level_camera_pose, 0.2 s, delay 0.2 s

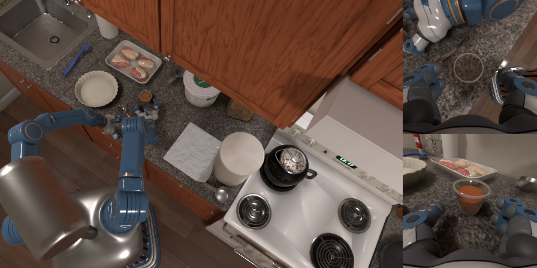R -142 1499 767, -19 19 96, 98 -7 20, 78, tips 0 -51 116, 15 50 118, -15 49 117. L -261 1466 603, 64 77 6, 9 0 -100, 86, tips 0 55 116, 15 -53 118, -15 -54 118. Camera 1534, 10 92 37, 99 -11 0
R464875442481519596598493520078t500500500i500500500m500500500 L435866401564577506509500400086t500500500i500500500m500500500

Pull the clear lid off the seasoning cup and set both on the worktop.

R467863429481519596598493521079t500499500 L432851389564577506509500400086
